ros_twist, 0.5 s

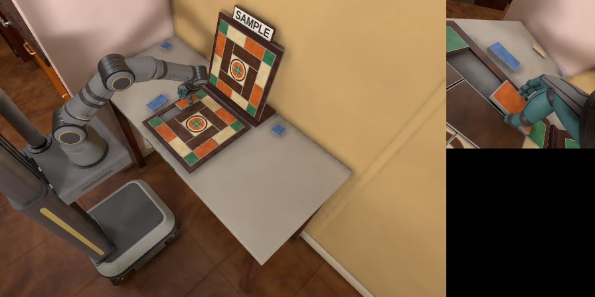R 507 -33 32, 0 -8 -100, 1 100 -8, 43, tips 14 10 105, 18 66 105, 4 66 106. Base. Camera 25 -777 960, 38 40 -83, 73 -68 1

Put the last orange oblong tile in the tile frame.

twist: {linear: {x: -0.001, y: -0.012, z: 0.001}, angular: {x: 0.00, y: 0.00, z: 0.00}}
gripper: {position: 0.051}
thumb: {thumb_x: 0.000, thumb_y: -0.027, thumb_z: 0.002}
index: {index_x: 0.002, index_y: 0.023, index_z: 0.002}
middle: {middle_x: 0.000, middle_y: 0.016, middle_z: 0.002}
cmd_vel: {linear: {x: 0.000, y: 0.000}, angular: {z: 0.000}}
